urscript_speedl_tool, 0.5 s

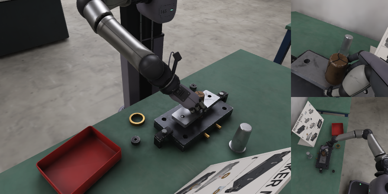R 165 445 496, 44 82 36, 63 1 -78, 35, tips 10 7 105, 13 71 106, 6 38 53, -8 35 48. Base. Camera 515, 0 64 77, 100 -1 0

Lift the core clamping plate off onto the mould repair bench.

speedl(in_tool([0.081, -0.076, -0.120, 0.00, 0.00, 0.00]), a=5)
rq_move(194)
set_thumb([0.003, 0.002, -0.001])
set_index([0.000, 0.000, 0.000])
set_middle([0.000, 0.000, 0.000])
set_ring([-0.002, 0.002, -0.002])
set_base([0.000, 0.000, 0.000])
